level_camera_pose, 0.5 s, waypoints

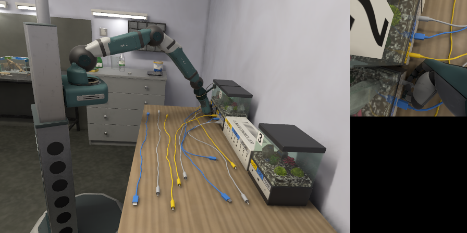R 267 460 1350, 53 49 69, 0 81 -58, 0, tips 16 36 106, 18 57 109, 6 45 62. Base. Camera 491, 3 35 94, 100 -8 0
R567615588553549569500581442000t500500500i500500500m500500500 B500500500

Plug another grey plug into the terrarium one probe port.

R566614587553549569500581442012t501492501i499510498m500499508
